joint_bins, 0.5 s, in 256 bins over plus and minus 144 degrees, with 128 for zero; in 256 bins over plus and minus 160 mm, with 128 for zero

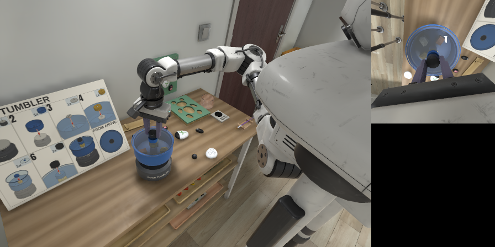R joints 27 108 -80 121 -70 89 -39, 560 237 194, 0 0 -100, 72 69 0, 32. Torso joints 594. Base. Camera 59 410 671, 66 -40 -63, -46 -89 8

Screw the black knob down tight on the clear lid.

128 128 128 128 128 128 183 1 128 128 128 128
